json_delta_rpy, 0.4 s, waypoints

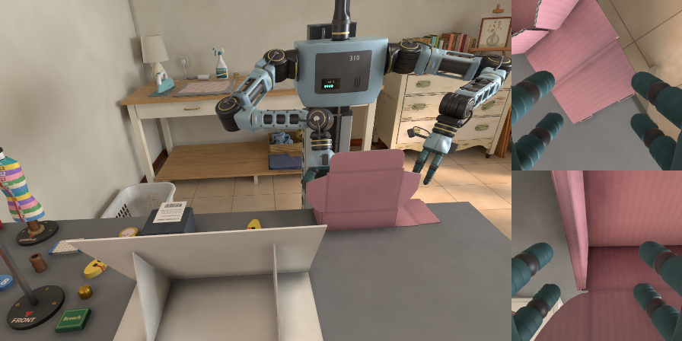R 502 -129 845, 41 1 -91, -1 100 0, 61, tips 18 -39 131, 19 38 132, -19 38 131, -19 -38 131. L 440 178 856, 19 -35 -92, -76 53 -37, 55, tips 18 33 131, 19 -38 131, -19 -35 131, -19 36 131. Base. Camera 1236 -294 1332, -88 -3 -47, 0 100 -6

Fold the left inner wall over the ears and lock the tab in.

{"right": {"position": {"x": -7.5, "y": 16.3, "z": 13.5}, "rotation": {"roll": -0.3, "pitch": 10.9, "yaw": 0.7}, "grip": 0.57, "thumb": {"thumb_x": 0.0, "thumb_y": 0.0, "thumb_z": -0.1}, "index": {"index_x": 0.0, "index_y": 1.2, "index_z": -0.4}, "middle": {"middle_x": 0.0, "middle_y": 2.2, "middle_z": 0.0}, "ring": {"ring_x": 0.0, "ring_y": -2.3, "ring_z": 0.0}}, "left": {"position": {"x": -16.9, "y": 7.2, "z": -7.8}, "rotation": {"roll": 9.7, "pitch": -11.2, "yaw": -15.3}, "grip": 0.27, "thumb": {"thumb_x": 0.0, "thumb_y": -11.2, "thumb_z": 0.1}, "index": {"index_x": 0.0, "index_y": 13.5, "index_z": 0.1}, "middle": {"middle_x": 0.0, "middle_y": 13.2, "middle_z": 0.1}, "ring": {"ring_x": 0.0, "ring_y": -12.7, "ring_z": 0.1}}, "base": {"forward": 0.0, "left": -0.1, "turn_left": 0.0}}
